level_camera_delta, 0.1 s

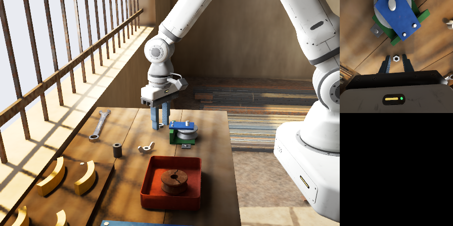R -32 443 921, -1 100 0, -67 -1 -75, 33. Camera 456, 0 41 91, 100 1 0

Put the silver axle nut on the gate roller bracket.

R500500500500500500478
